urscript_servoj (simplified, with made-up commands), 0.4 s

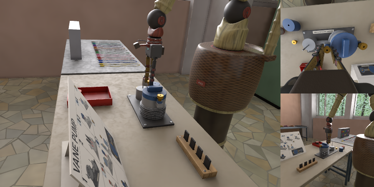R joints 7 15 42 98 0 25 -168, 516 -59 160, 0 0 -100, 33 94 0, 24. Torso joints 357. Base. Camera 1084 655 515, -53 -73 -43, -83 56 7
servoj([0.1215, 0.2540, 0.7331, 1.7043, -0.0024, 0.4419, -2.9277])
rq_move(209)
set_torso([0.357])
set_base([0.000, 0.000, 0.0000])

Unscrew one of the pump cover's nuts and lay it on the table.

servoj([0.1196, 0.1907, 0.7117, 1.7409, 0.0024, 0.4865, -2.7214])
rq_move(255)
